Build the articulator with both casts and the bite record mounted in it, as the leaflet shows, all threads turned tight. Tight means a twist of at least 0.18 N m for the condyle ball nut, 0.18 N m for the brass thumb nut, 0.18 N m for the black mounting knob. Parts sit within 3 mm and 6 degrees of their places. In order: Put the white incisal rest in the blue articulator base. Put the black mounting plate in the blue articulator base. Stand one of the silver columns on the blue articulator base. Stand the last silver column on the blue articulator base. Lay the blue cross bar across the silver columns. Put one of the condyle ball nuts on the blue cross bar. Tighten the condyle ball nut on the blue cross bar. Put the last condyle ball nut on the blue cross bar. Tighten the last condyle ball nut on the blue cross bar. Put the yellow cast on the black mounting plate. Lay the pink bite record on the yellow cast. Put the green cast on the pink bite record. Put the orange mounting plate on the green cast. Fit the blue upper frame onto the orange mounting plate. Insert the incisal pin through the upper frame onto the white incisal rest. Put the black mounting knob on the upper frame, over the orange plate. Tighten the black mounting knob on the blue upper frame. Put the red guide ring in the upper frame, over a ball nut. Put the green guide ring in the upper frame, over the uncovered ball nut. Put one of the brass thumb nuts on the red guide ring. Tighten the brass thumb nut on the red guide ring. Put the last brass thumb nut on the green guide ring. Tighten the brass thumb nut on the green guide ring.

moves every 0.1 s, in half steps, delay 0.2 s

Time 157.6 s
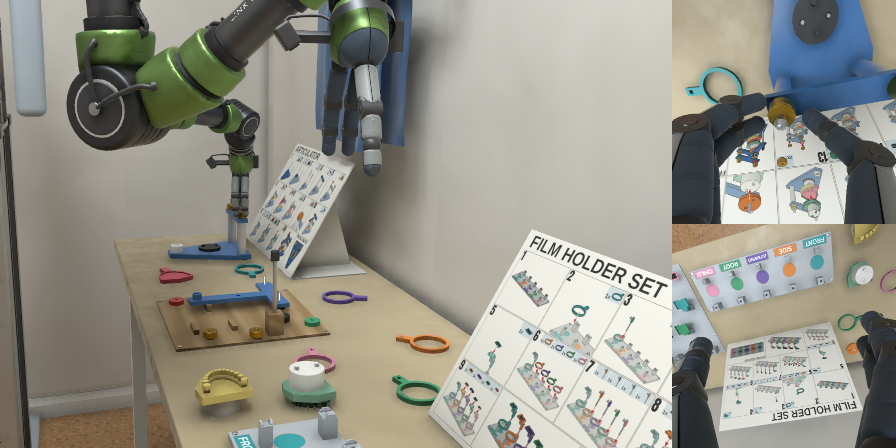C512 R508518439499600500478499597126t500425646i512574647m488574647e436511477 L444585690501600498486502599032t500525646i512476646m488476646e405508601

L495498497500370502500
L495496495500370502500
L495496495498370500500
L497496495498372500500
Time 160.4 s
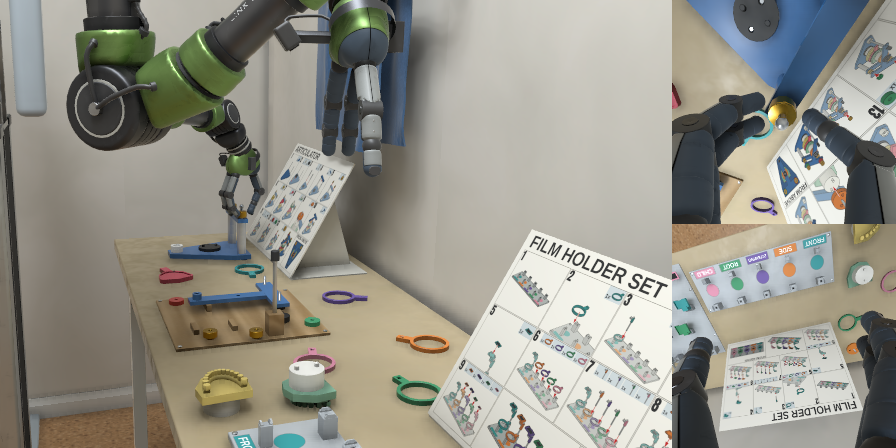C512 R508518439499600500478499597126t500425646i512574647m488574647e436511477 L445586690499600498569502573033t500525646i512475647m488475646e402508601

hold
Lt500494500i500506500m500504501
hold
Lt500494500i500506500m500505500
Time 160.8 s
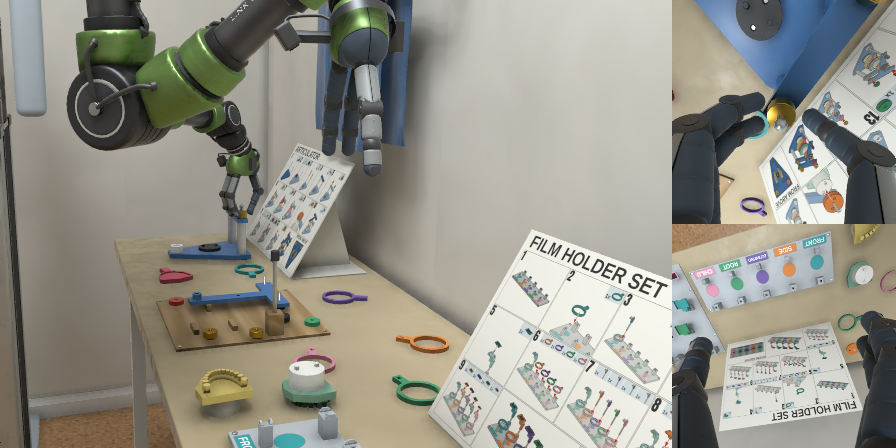C512 R508518439499600500478499597126t500425646i512574647m488574647e436511477 L445586690499600499566502575032t500525646i512475647m488476646e402509600

Li500505500m500506500
Lt500494498i500505498m500505498
Lt500490496i500509497m500508497
L500500498500518500500t500492497i500507498m500505498
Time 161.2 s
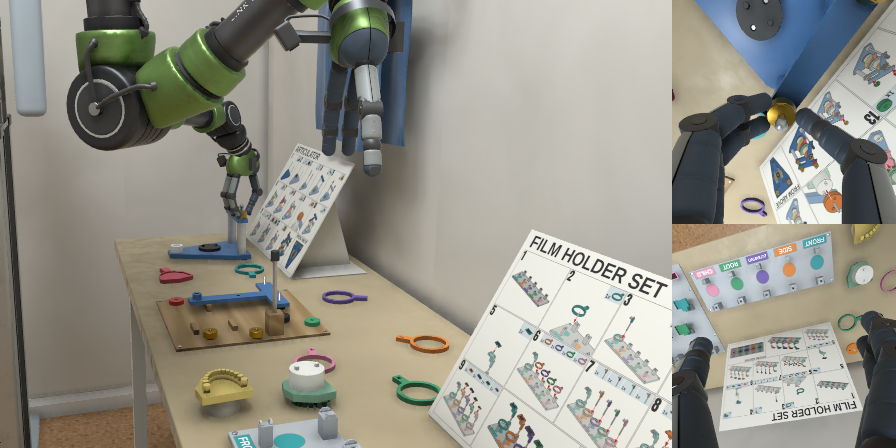C512 R508518439499600500478499597126t500425646i512574647m488574647e436511477 L445586690499600499566502575020t500519646i512481647m488481647e402509600

L502500500500554500500
L502502498500590500500t500492498i500507498
L502502498500614500500
L502502498500624498500
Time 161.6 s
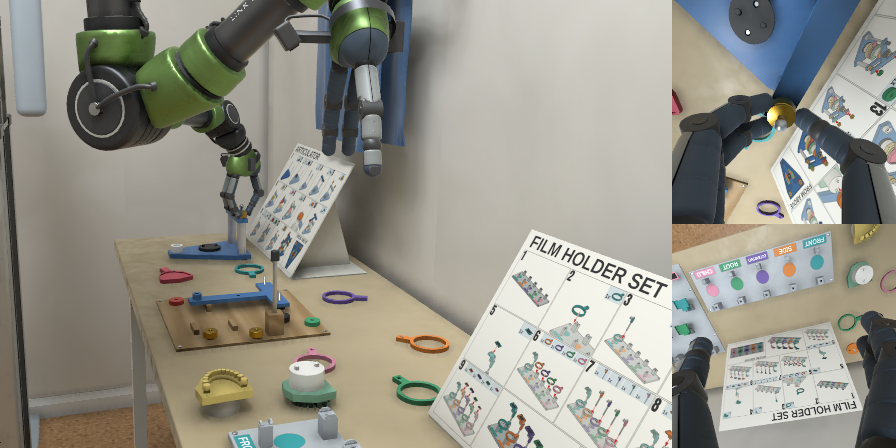C512 R508518439499600500478499597126t500425646i512574647m488574647e436511477 L445586690498600499579502561018t500517645i512482647m488483646e402508601

L501502496498630498500t500492497i500508497m500505499
L501502496498632498500
L499500494498632498500
L497500495498630498500t500494498
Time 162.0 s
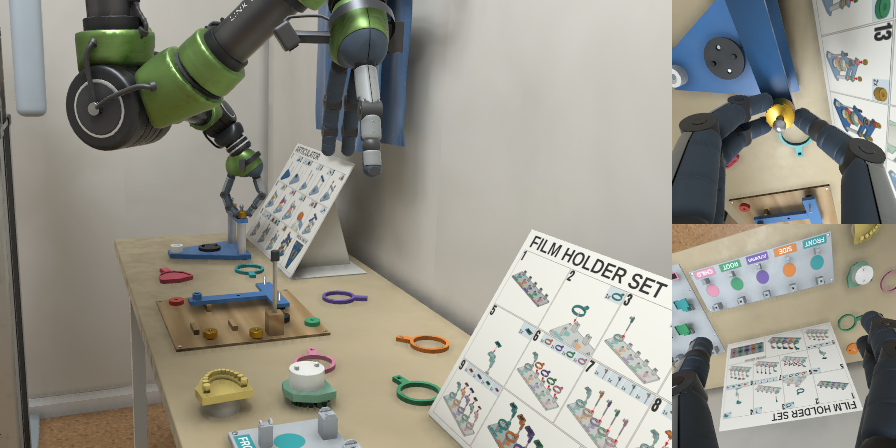C512 R508518439499600500478499597126t500425646i512574647m488574647e436511477 L445586690497600501599503489017t500516645i512482647m488482646e404505611

L497500495498630500500t500493498i500509497m500507498
L495500497498632500500i500510497
L495500497498632500500
L495500497498632500500i500509497
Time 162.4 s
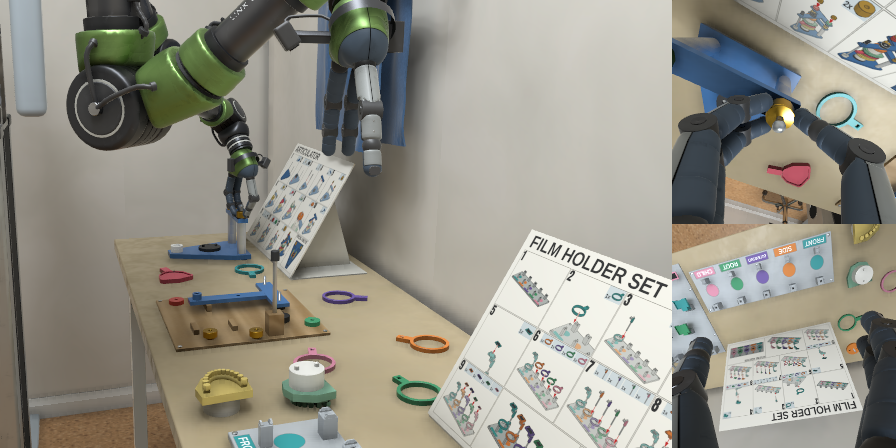C512 R508518439499600500478499597126t500425646i512574647m488574647e436511477 L445587689499600503561503420017t500516645i512482646m488482646e409499624

L495500497498632502500
L495500497498632502500
L496500499500632502500
L494500499500632502500t500493498i500507498m500505499
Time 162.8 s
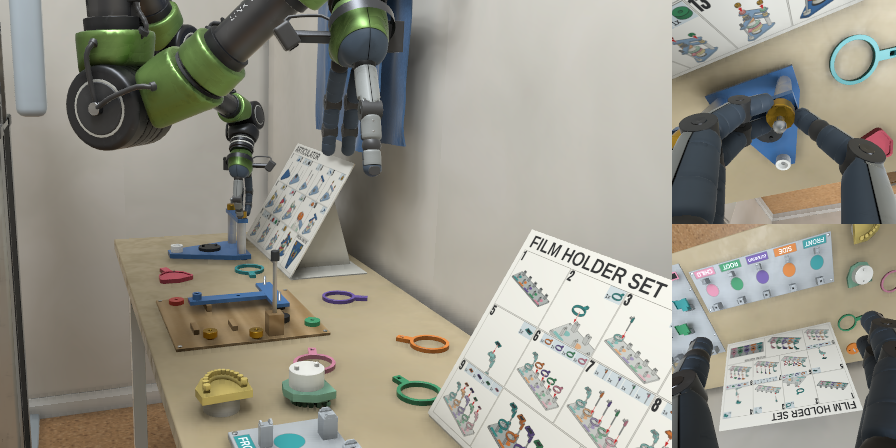C512 R508518439499600500478499597126t500425646i512574647m488574647e436511477 L444587689501600502484503401017t500516645i512482646m488483646e416491634

L494500501500632502500
L496500501501632504500
L496500501503632503500t500494498
L497500503502632502500m500504499
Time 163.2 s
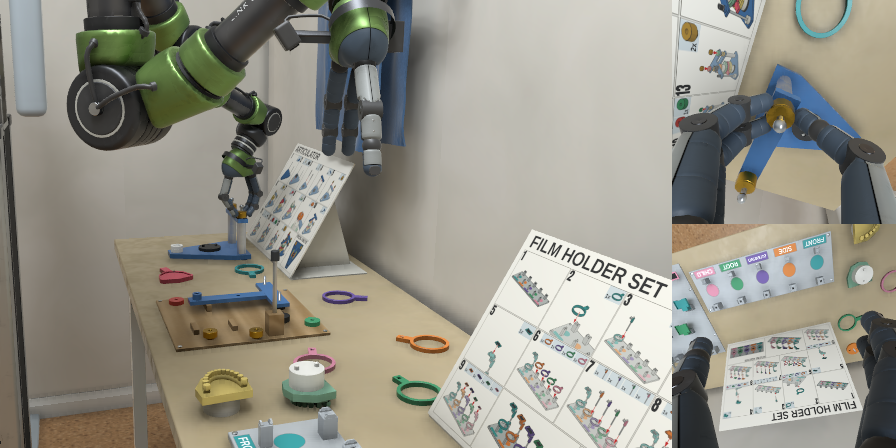C512 R508518439499600500478500597126t500425646i512574647m488574647e436511477 L443587690503600500417503444017t500517645i512482646m488483646e420492631

L498500502502632502500
L498500502502632502500t500494498i500506498
L500502502504632501500t500495498
L500502502504632499500m500503499
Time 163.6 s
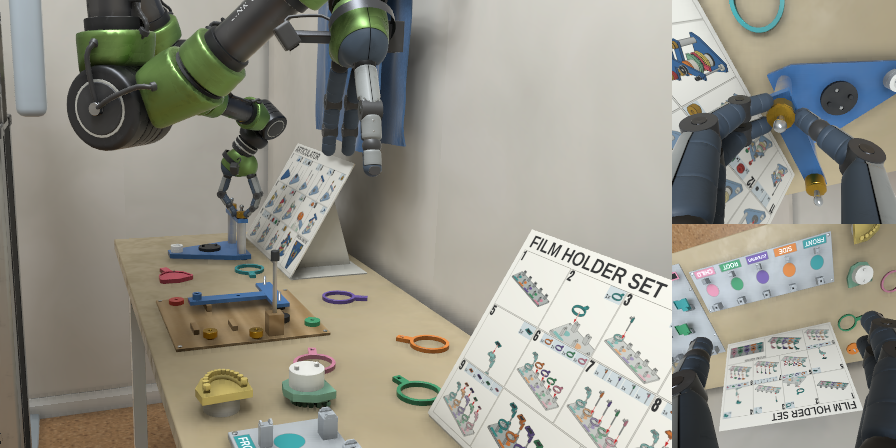C512 R508518439499600500478500597126t500425646i512574647m488574647e436511477 L443587690503600498402503521017t500517645i512482647m488483646e418499620

L500500502504632499500
L500500502502632500500t500493498i500507498m500504499
L502500500504626499500t500491497i500508498m500506499
L502500498504618499500t500490496i500509497m500506498
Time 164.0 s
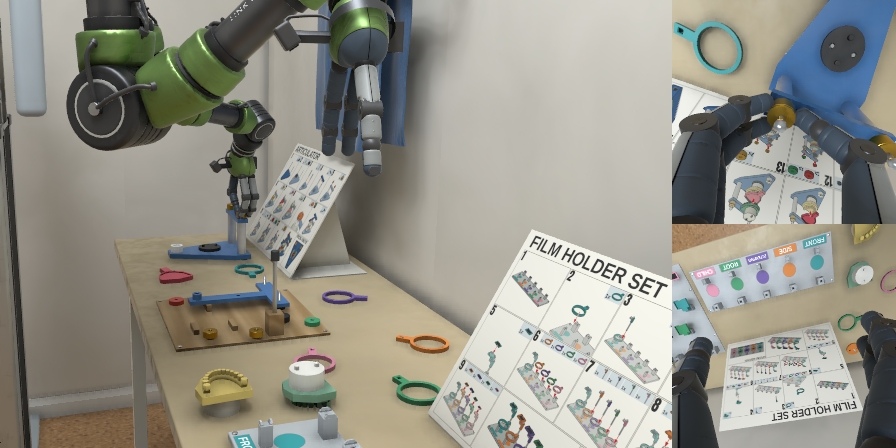C512 R508518439499600500478499597126t500425646i512574647m488574647e436511477 L444587690501600497448504586017t500517645i512482646m488483646e411506607

L500500498506584499500
L500500498504544499500t500491497i500507497m500505498
hold
hold
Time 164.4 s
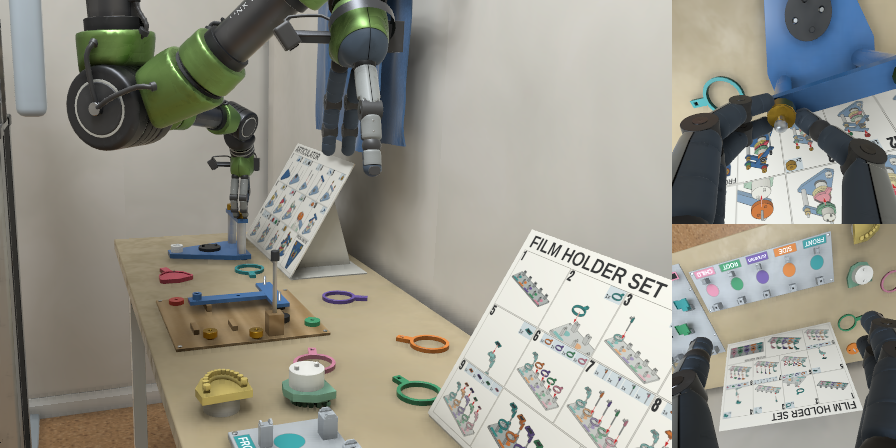C512 R508518439499600500478499597126t500425646i512574647m488574647e436511477 L444587690499600498510502599017t500517645i512483646m488484646e405508600

Lt500489496i500509497m500506498
Lt500491497i500508498m500505499
Lt500496499i500503499m500502499
Lt500501500i500499500m500499500
Lt500502500i500498500m500498500
Lt500503500i500497500m500497500
Lt500504500i500496500m500496500
Lt500505500i500495500m500495500
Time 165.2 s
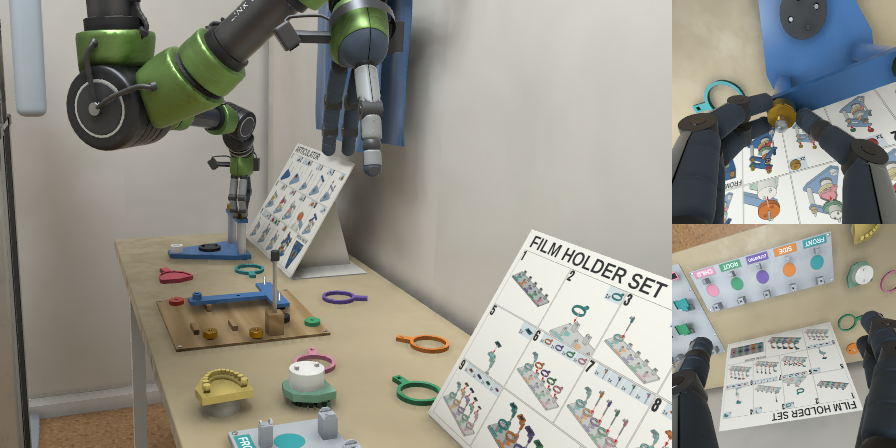C512 R508518439499600500478499597126t500425646i512574647m488574647e436511477 L444587690499600498513502599020t500519645i512481646m488482646e404508600

hold
Lt500503500
Lm500498500
hold
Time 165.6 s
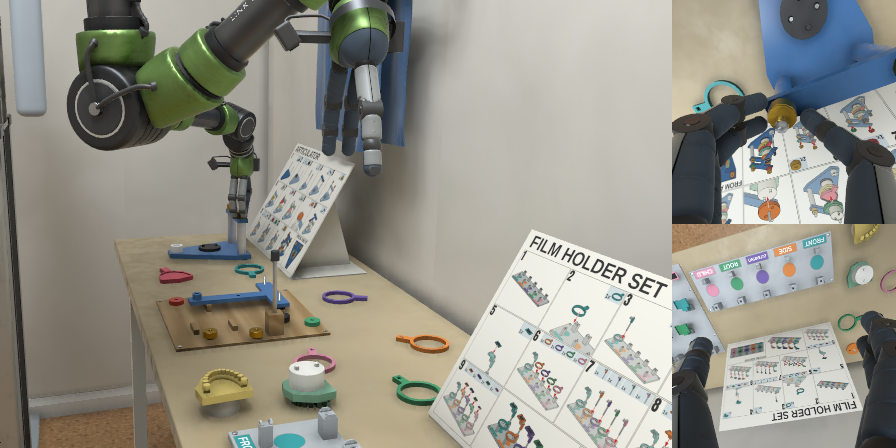C512 R508518439499600500478499597126t500425646i512574647m488574647e436511477 L444587690499600498513502599030t500524645i512477646m488477646e404509600

L498492500500480498500
L497486503500452498500
L497486503500418500500
L494490501500392500500
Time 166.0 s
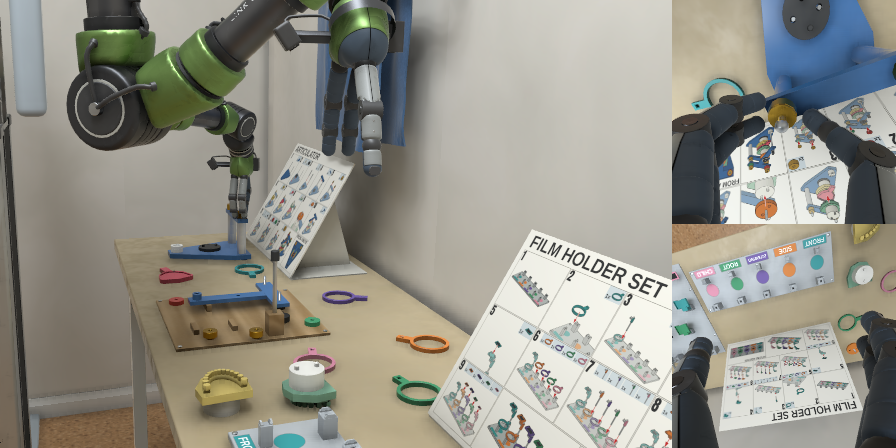C512 R508518439499600500478499597126t500425646i512574647m488574647e436511477 L444586690500600498506502600032t500525645i512476646m488476646e404508600

L494494501500378502500
L494498499500372502500
L496498499500372502500
L495498497500370502500
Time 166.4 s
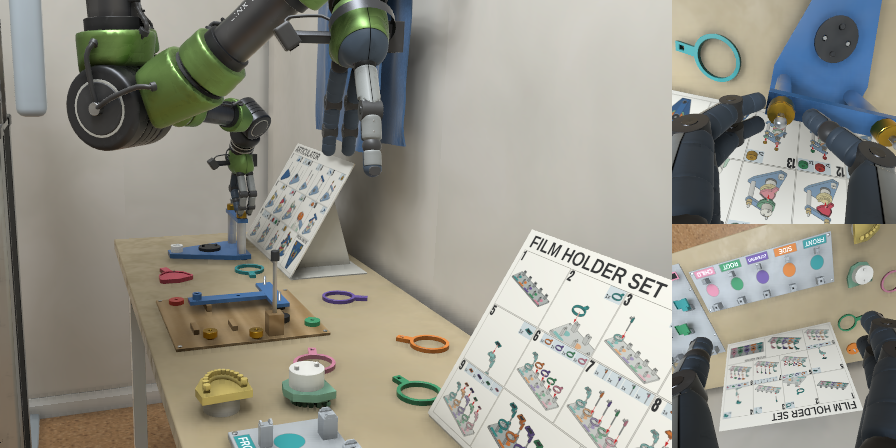C512 R508518439499600500478499597126t500425646i512574647m488574647e436511477 L444585691502600498444503583033t500525645i512476646m488476646e408507604

L497498495500370502500
L496498493498370502500
L496496493498372500500
L498496492498372500500
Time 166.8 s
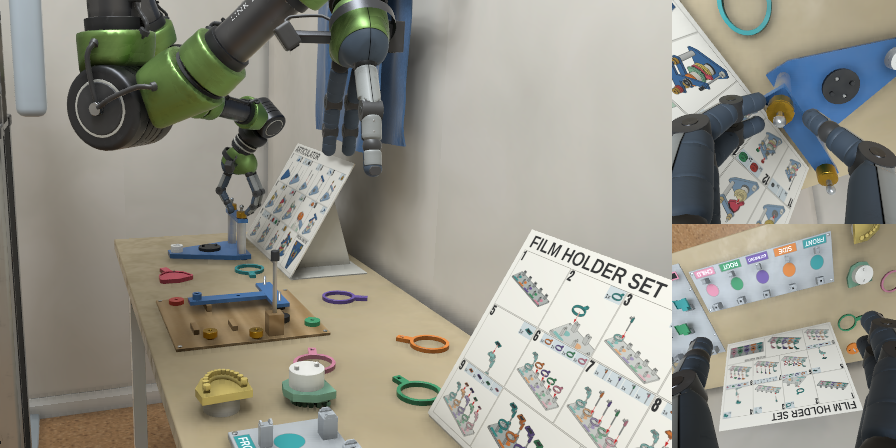C512 R508518439499600500478499597126t500425646i512574647m488574647e436511477 L443585690503600501402502517033t500525645i512476646m488476646e416502615

L500498492498370498500
L501498494498370498500
L501496494498370498500
L503496495498372498500
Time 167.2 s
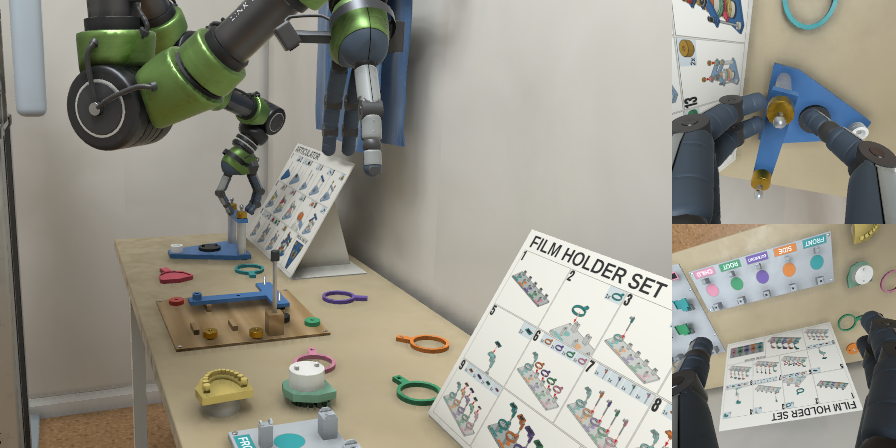C512 R508518439499600500478499597126t500425646i512574647m488574647e436511477 L443585689501600503419503441033t500525645i512476646m488476646e420495627

L503498495498372498500
L503498497500370498500
L503498497500370498500
L503498497499370496500
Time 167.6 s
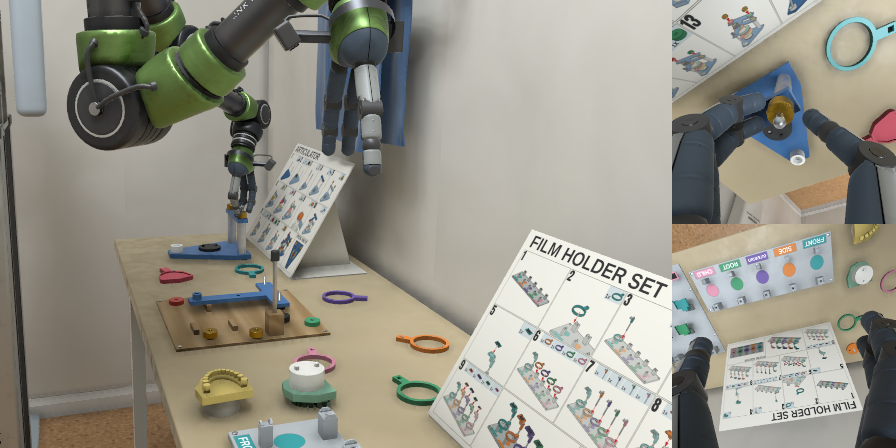C512 R508518439499600500478499597126t500425646i512574647m488574647e436511477 L444585689499600503485503401033t500525645i512476646m488476646e417492633

L504498499499370496500
L502498500502370498500
L502498502502370498500
L502498502502372498500
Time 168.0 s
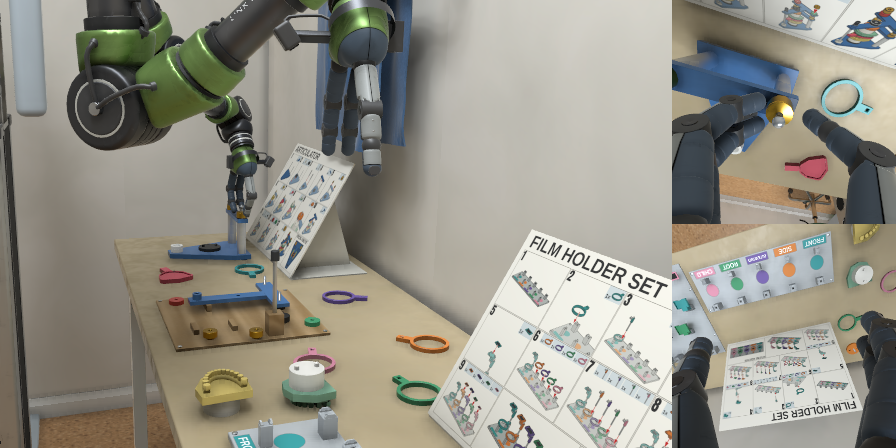C512 R508518439499600500478500597126t500425646i512574647m488574647e436511477 L445585689498600501561502421033t500525645i512476646m488476646e410497627

L501498504502372498500
L501498504502370500500
L498498502504370499500
L497498503504372499500
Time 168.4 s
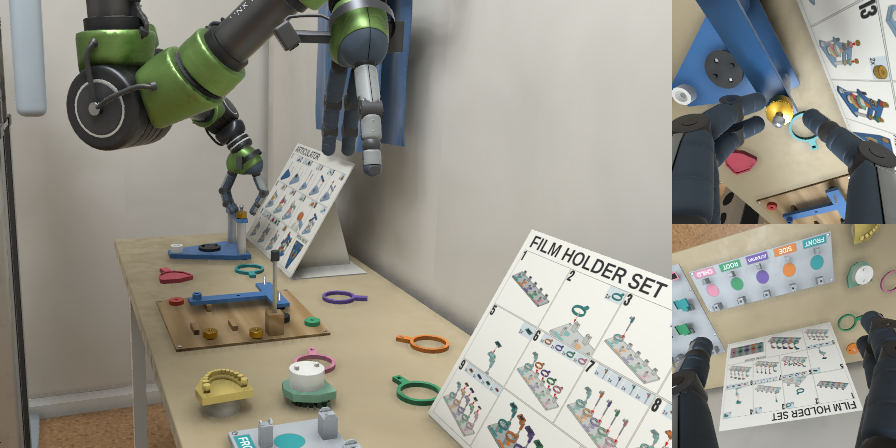C512 R508518439499600500478500597126t500425646i512574647m488574647e436511477 L445585690497600499599503489033t500525645i512476646m488476646e405504615

L496502501504386499500
L497506503504404499500
L498506500504438499500
L498502500504468499500
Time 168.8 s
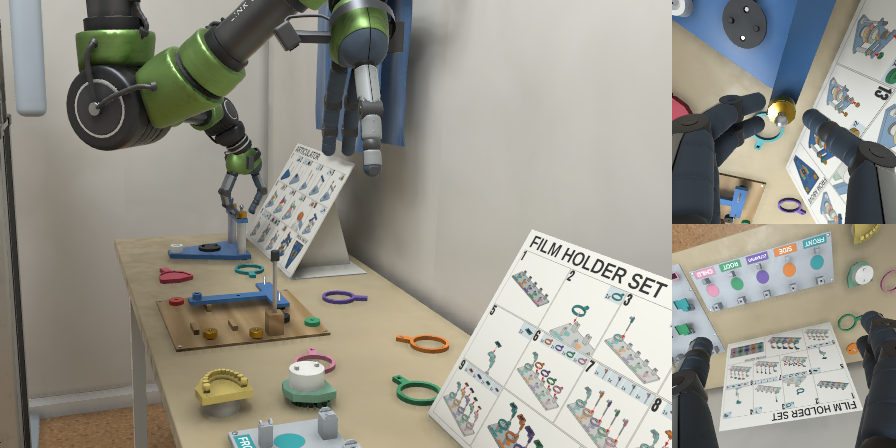C512 R508518439499600500478499597126t500425646i512574647m488574647e436511477 L445585690498600497580503560033t500525645i512476646m488476646e403508604

hold
hold
hold
Lt500498500i500502500m500501500
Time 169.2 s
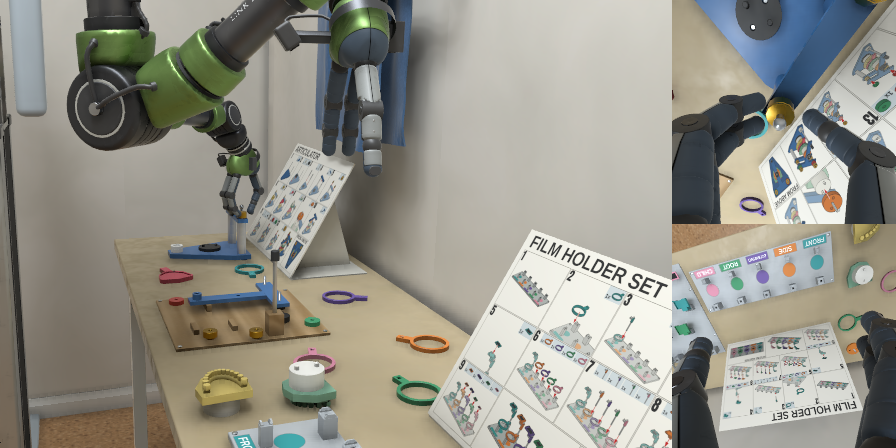C512 R508518439499600500478499597126t500425646i512574647m488574647e436511477 L445586691499600498566502575033t500525645i512476646m488476646e402508601

Lt500496500i500505500m500504500
hold
Lt500496500i500505500m500504500
Lt500496500i500504500m500504500
Lt500496500
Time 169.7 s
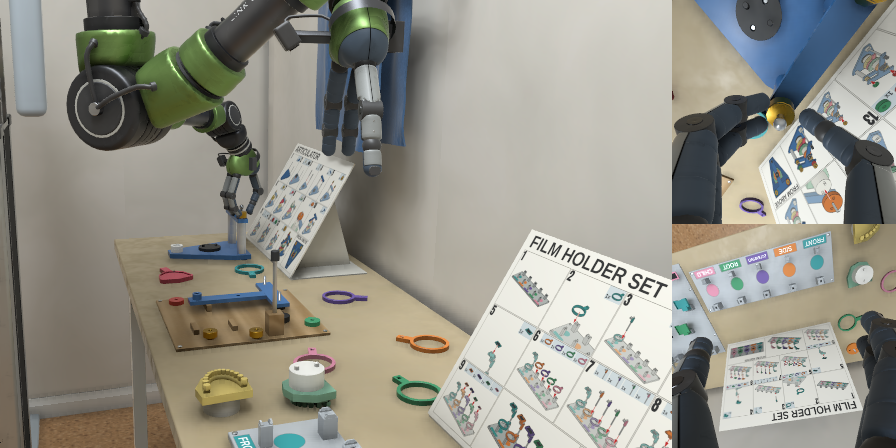C512 R508518439499600500478499597126t500425646i512574647m488574647e436511477 L445586690499600499566502575025t500522645i512480646m488479646e402509600

Lt500499500i500501499m500499500
Lt500494498i500506498m500504499
Lt500491496i500509497m500507498
Lt500493497i500507498m500505498
L500498498500504500500t500493497i500508497m500506498
L500500498500532500500t500491497i500510497m500507498
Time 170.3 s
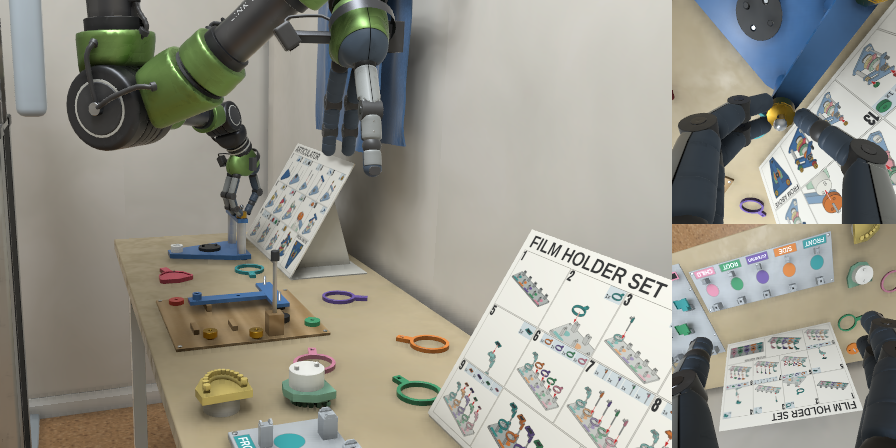C512 R508518439499600500478499597126t500425646i512574647m488574647e436511477 L445586690499600499566502575018t500517644i512482646m488482646e402509600

L502504498500570500500t500489496i500511496m500508497
L503504497500602500500
L503504497500620500500t500488495i500512496m500509497
L503502495500628498500t500486495i500514496m500510497
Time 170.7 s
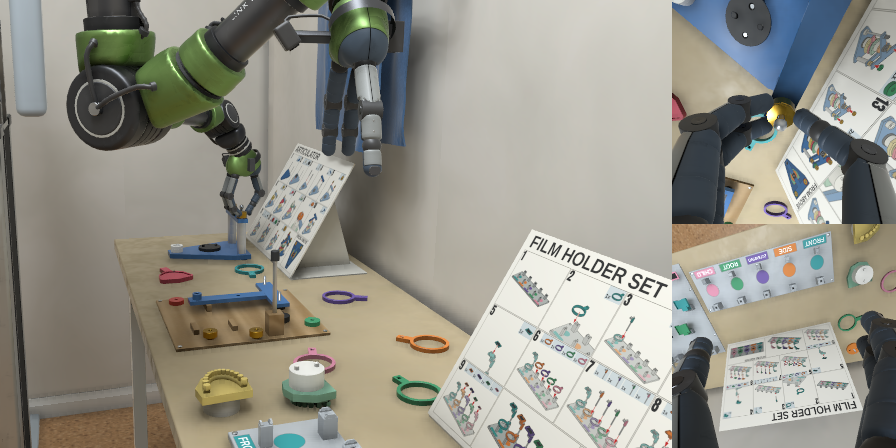C512 R508518439499600500478499597126t500425646i512574647m488574647e436511477 L445586690498600499583503556017t500517644i512483646m488483645e402508602

L501502496498630498500t500484494i500516495m500512496
L501502494498630498500t500482492i500518493m500515495
L499502494498632498500t500484493
L499502494498632498500t500485493i500518493m500514495
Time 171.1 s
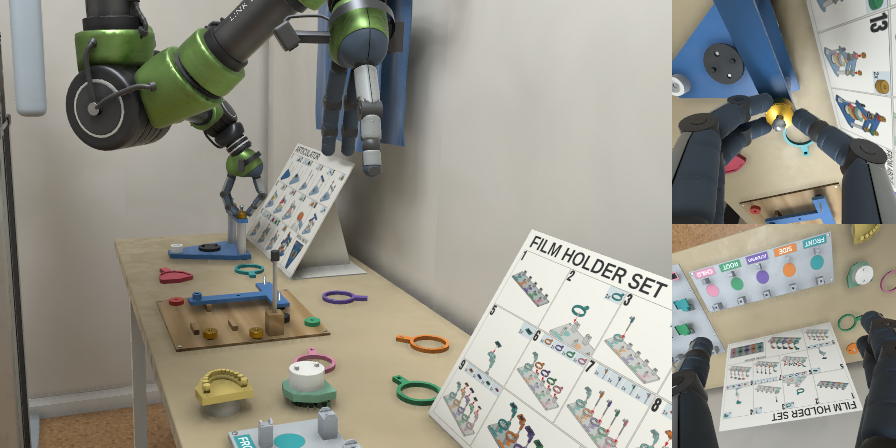C512 R508518439499600500478499597126t500425646i512574647m488574647e436511477 L445586690497600501598503481016t500515644i512482646m488483645e404505612

L497502495496632501500t500486494i500517494
L497502495496632501500
L497502495496632501500
L495500495498632500500
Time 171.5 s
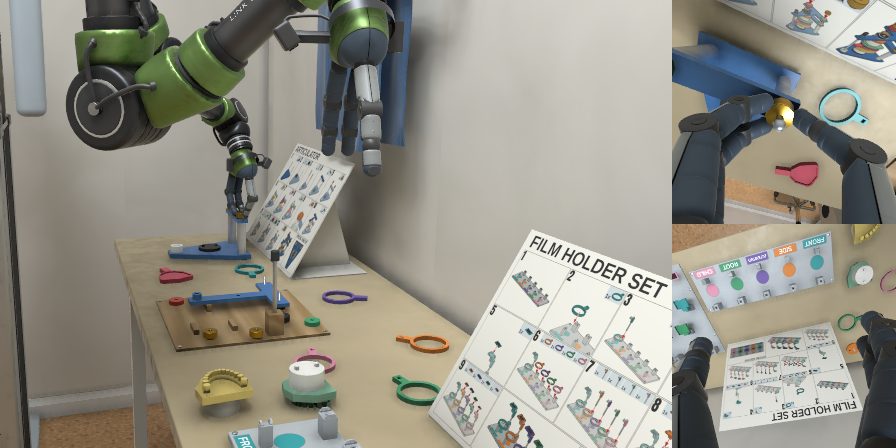C512 R508518439499600500478499597126t500425646i512574647m488574647e436511477 L445587689499600503554503416016t500516644i512482646m488483645e409498626

L495502495498632502500
L495502497498632502500
L495500497498632502500
L495500497498632502500
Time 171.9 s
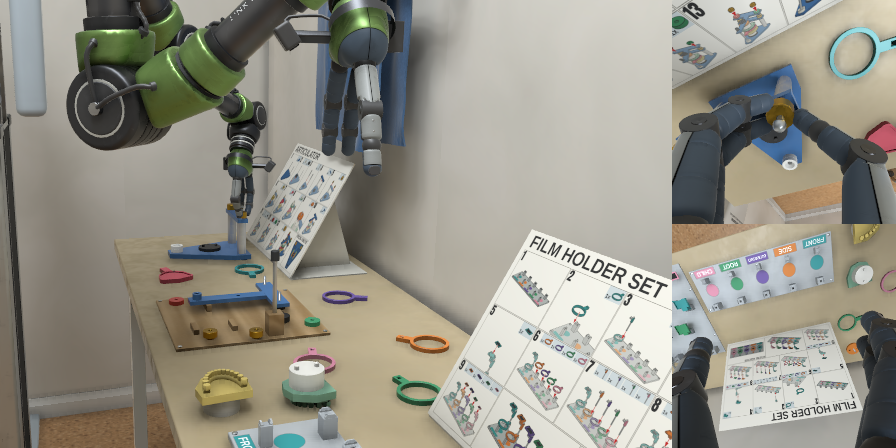C512 R508518439499600500478500597126t500425646i512574647m488574647e436511477 L444587689501600503476503403016t500516644i512483646m488483645e416491634

L494502499500632502500
L494502499500632502500
L496502501503632503500
L496502501503632503500
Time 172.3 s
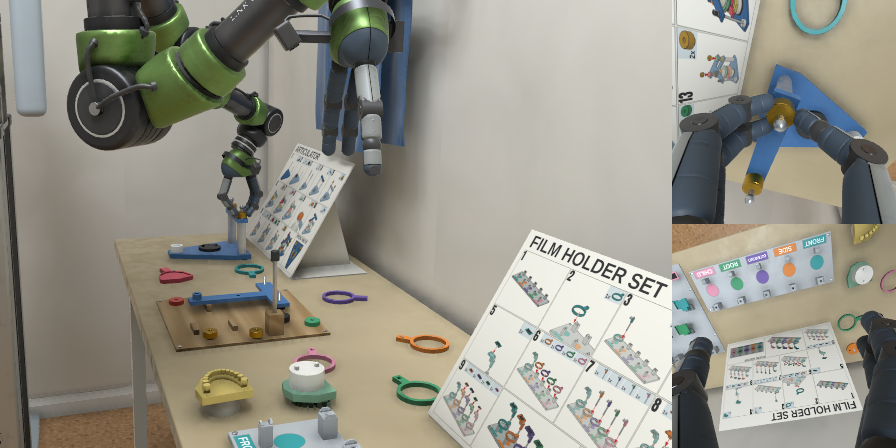C512 R508518439499600500478500597126t500425646i512574647m488574647e436511477 L443587690503600501413503451016t500516644i512483646m488484645e420493630

L496502501502632502500
L498502502502632502500
L498502502502632502500
L498502502502632502500
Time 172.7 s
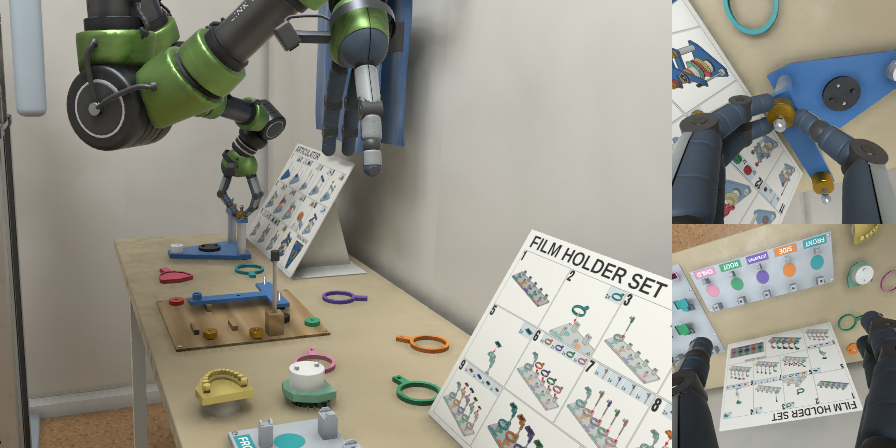C512 R508518439499600500478499597126t500425646i512574647m488574647e436511477 L443587690503600498404504529016t500516644i512483646m488484645e417500618

L500502502502632502500m500512496
L500502502504628499500
L502502500504624499500
L500502498503606497500
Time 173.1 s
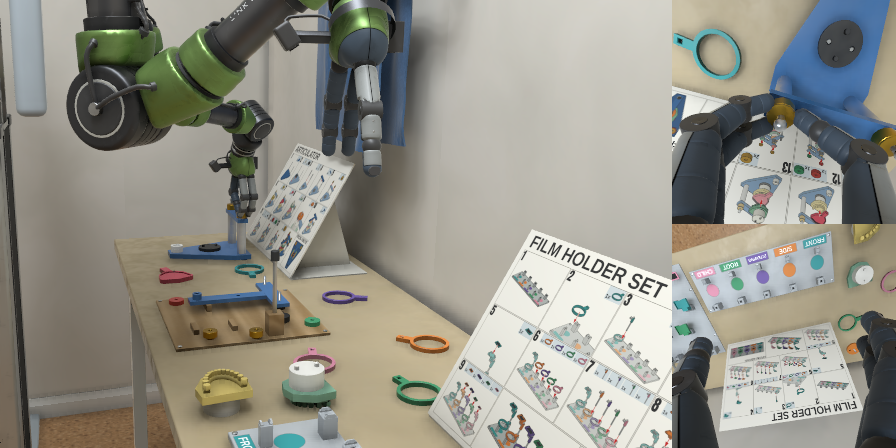C512 R508518439499600500478499597126t500425646i512574647m488574647e436511477 L444587691501600496456504590016t500516644i512483646m488484645e410506607

L500500498504568499500
hold
hold
L498502500502502498500
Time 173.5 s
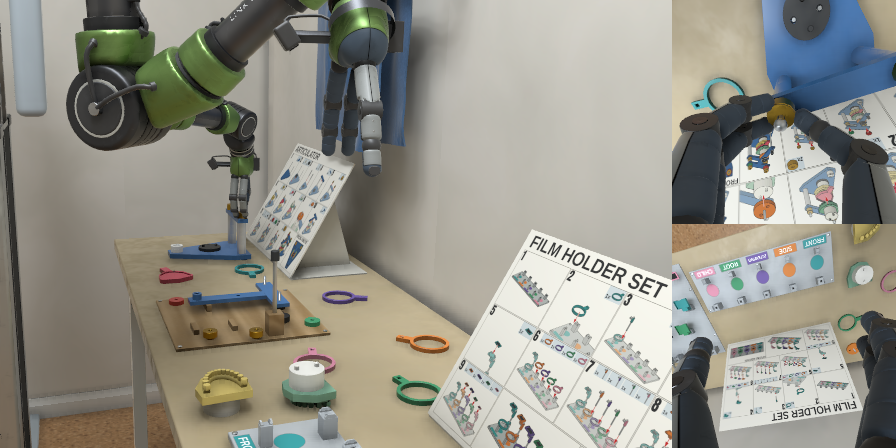C512 R508518439499600500478499597126t500425646i512574647m488574647e436511477 L444587690499600497511503599016t500516644i512483646m488484645e405508600

hold
hold
Lt500490497i500510497m500508498
L498500498t500498499i500502499m500502499
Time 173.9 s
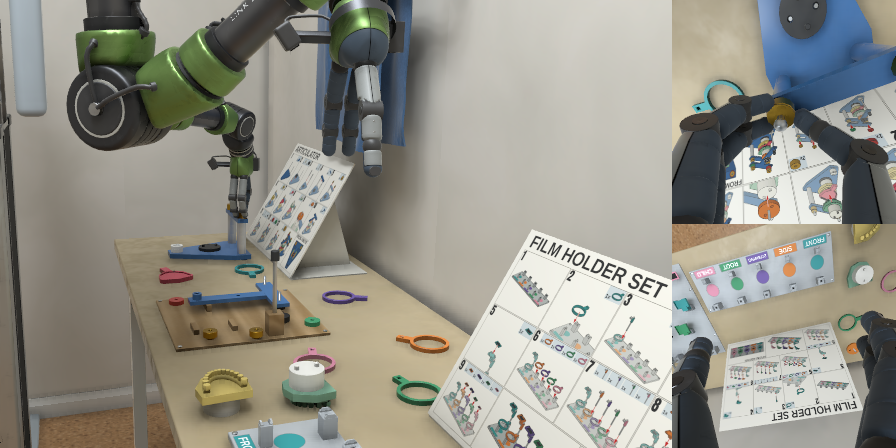C512 R508518439499600500478499597126t500425646i512574647m488574647e436511477 L444587691500600498513502599016t500516644i512483646m488484645e404508600

L498500498500500500500t500501500i500499500m500499500
Lt500502500i500498500m500498500
Lt500503500i500497500m500497500
Lt500503500i500496500m500496500
Li500497500
Lt500502500i500497500
